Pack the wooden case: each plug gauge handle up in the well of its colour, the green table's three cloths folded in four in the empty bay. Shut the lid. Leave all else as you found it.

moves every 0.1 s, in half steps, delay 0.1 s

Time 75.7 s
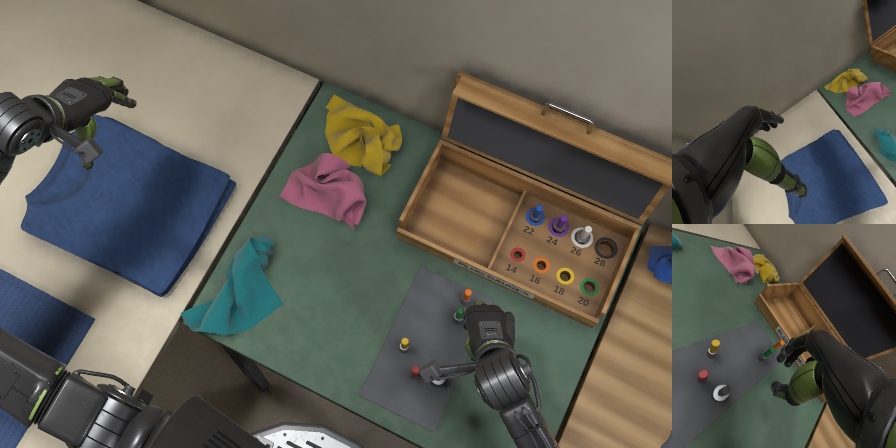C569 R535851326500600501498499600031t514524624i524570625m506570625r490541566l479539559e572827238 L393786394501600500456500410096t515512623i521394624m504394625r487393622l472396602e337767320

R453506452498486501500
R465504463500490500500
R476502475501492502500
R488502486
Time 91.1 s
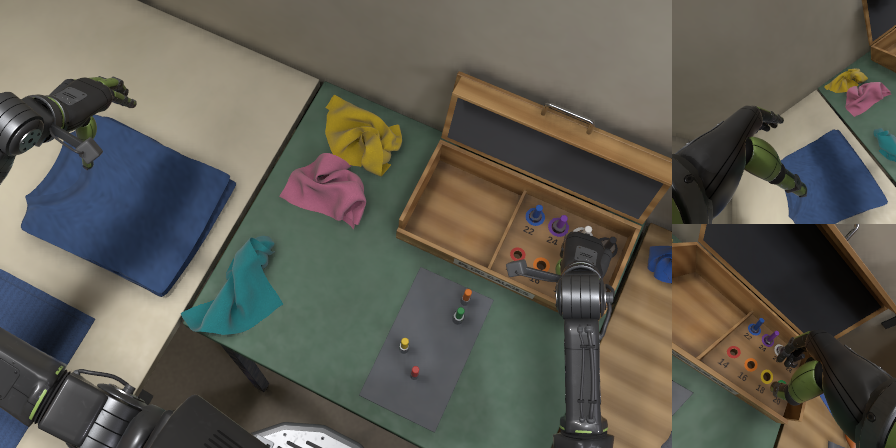C569 R576851357501600501535498594032t515523625i524570625m506570625r490540566l478539560e568825262 L393786395501600500456500410096t515512623i521394624m504394625r487393622l472396602e337767320

R427496450499484503500
R427494450499484503500
R427496450498484501500
R427500450498482501500e507500468
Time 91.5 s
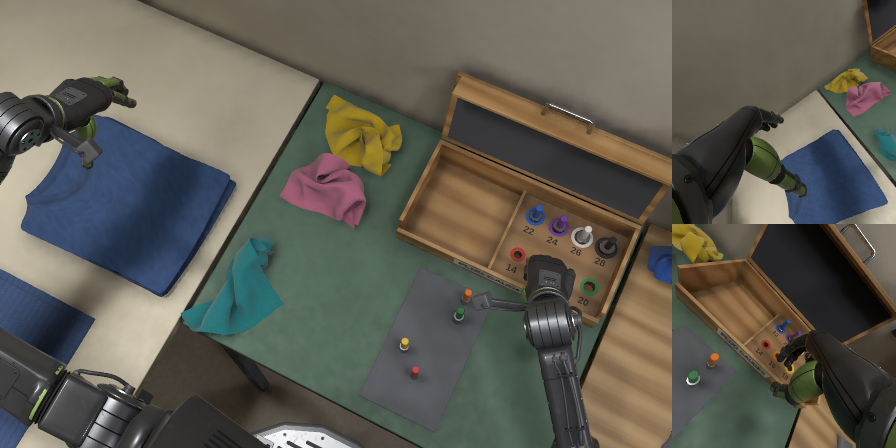C569 R560850347501600501523499597032t515523625i524570625m506570625r490540566l478539560e569827253 L393786394501600500456500410096t515512623i521394624m504394625r487393622l472396602e337767320

R429504449498482501500
R429504449499482503500
R429506449498484501500
R429504449498484501500
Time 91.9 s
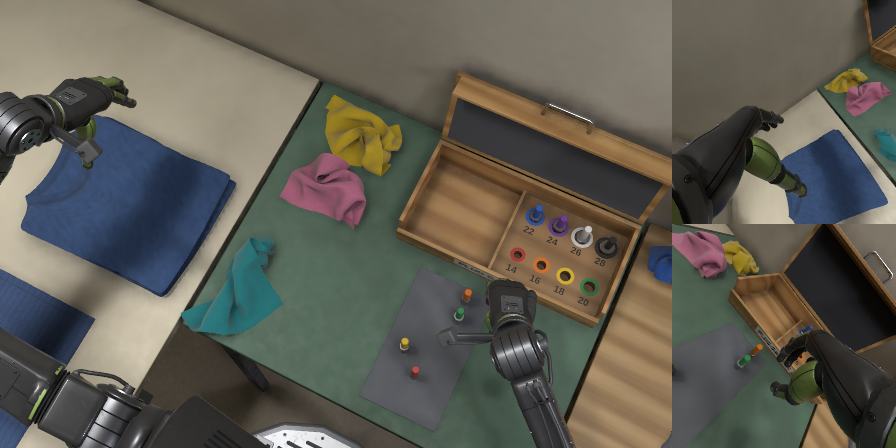C569 R544851336500600501511499599032t515523625i524570625m506570625r490540566l478539560e570828246 L393786394501600500456500410096t515512623i521394624m504394625r487393622l472396602e337767320

R429506449498482501500
R430506451498482501500
R430504451500484500500
R430504451501484502500
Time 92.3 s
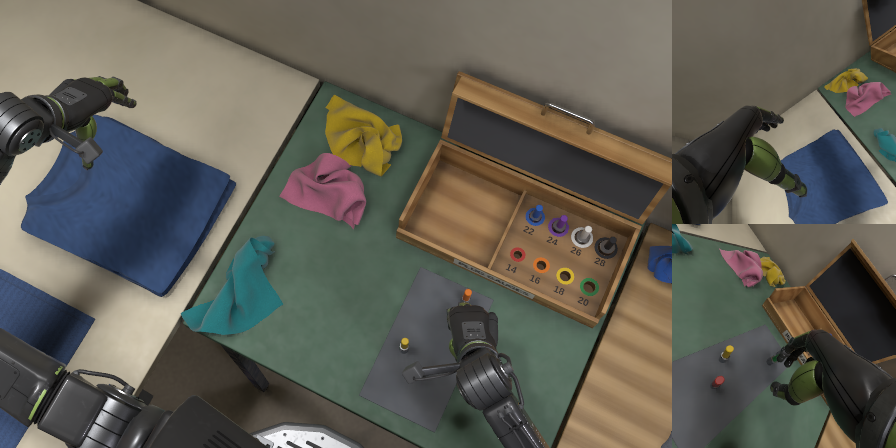C569 R529853326501600500498500600032t515523625i524570625m506570625r490540566l478539560e570830242 L393786394501600500456500410096t515512623i521394624m504394625r487393622l472396602e337767320

R438504455499484503500
R447504461498486501500
R460502469500490500500
R473502478500494500500
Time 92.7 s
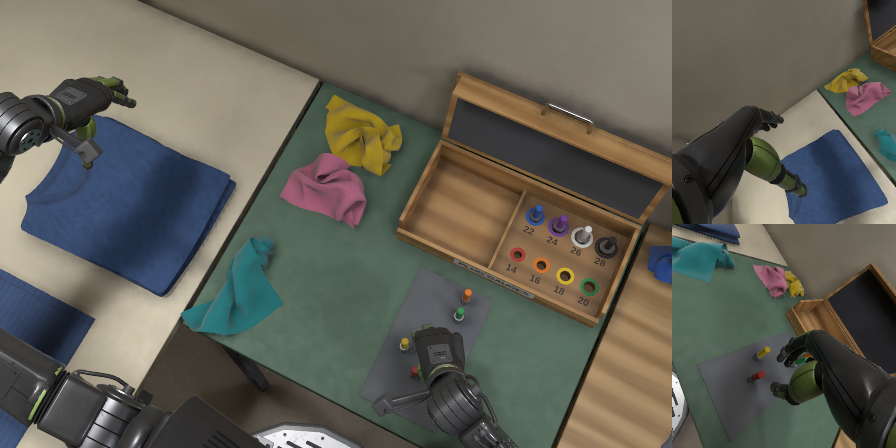C569 R516854317500600501487500599032t515523625i524570625m506570625r490540566l478539560e569832241 L393786394501600500456500410096t515512623i521394624m504394625r487393622l472396602e337767320

R487500487
hold
hold
hold
hold
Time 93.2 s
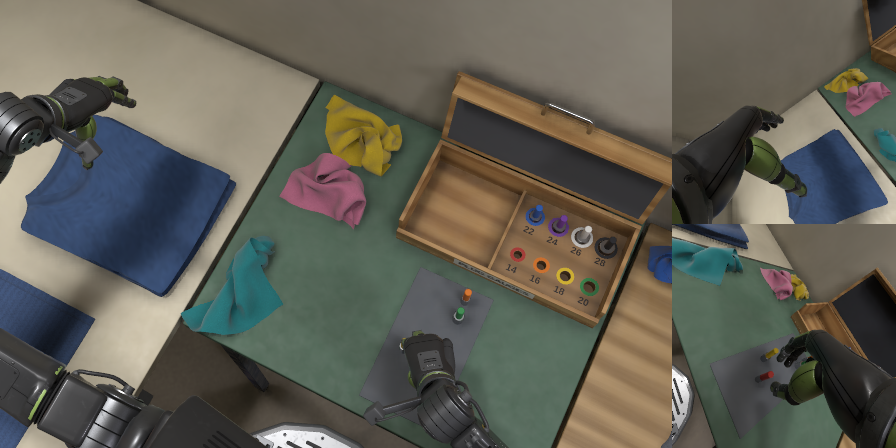C569 R513854315500600500485500599032t515523625i524570625m506570625r490540566l478539560e568833242 L393786394501600500456500410096t515512623i521394624m504394625r487393622l472396602e337767320

R501500497
R502500499
hold
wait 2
R501502497
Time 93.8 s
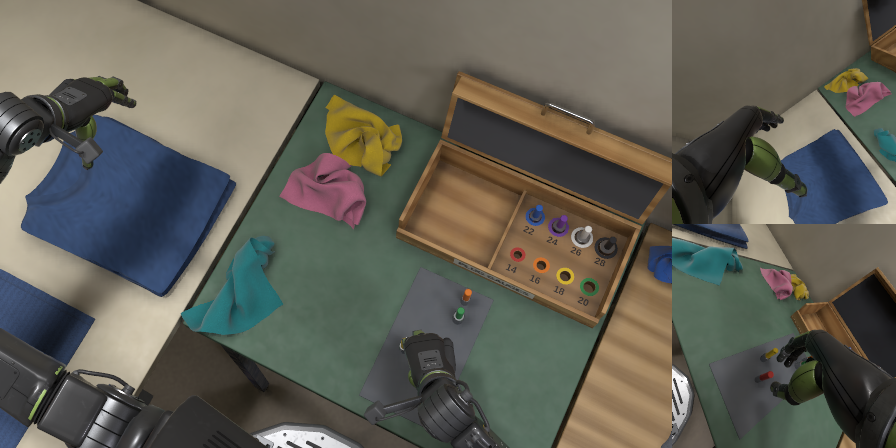C569 R513854316500600500485500599032t515523625i524570625m506570625r490540566l478539560e568833242 L393786395501600500456500410096t515512623i521394624m504394625r487393622l472396602e337767320

R501506497
R502508496
R502510496
R501510497500498500500
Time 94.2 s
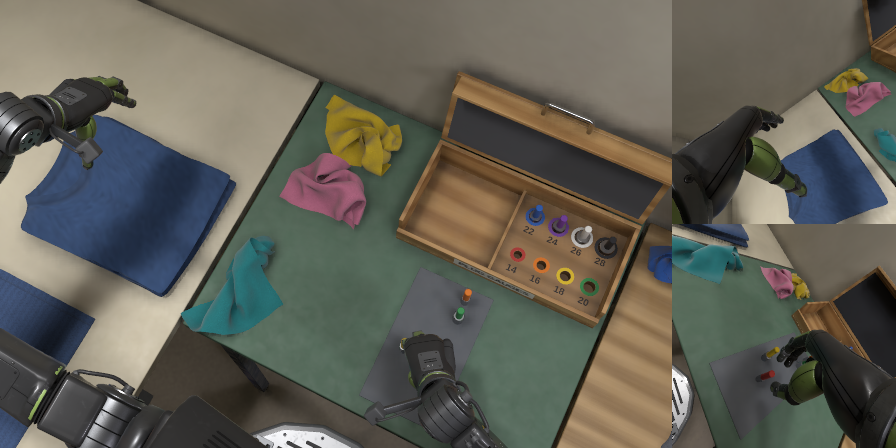C569 R513856315500600500485500599032t515523625i524570625m506570625r490540566l478539560e568834241 L393786395501600500456500410096t515512623i521394624m504394625r487393622l472396602e337767320

R501510497
R502510499
R501510497
R501510497
